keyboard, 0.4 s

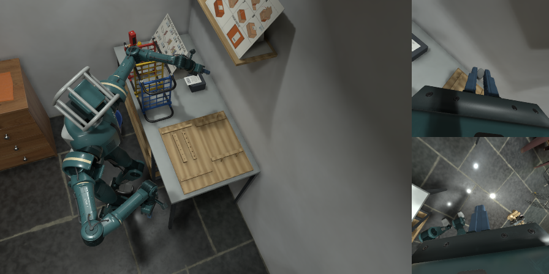R -63 1561 426, 2 94 -34, -28 -32 -90, 0. L 205 1414 1268, 79 56 25, 58 -54 -62, 15. Base. Camera 1854, 12 86 50, 99 -14 0

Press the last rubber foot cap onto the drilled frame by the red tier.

L> x3 B -15 11 3.4
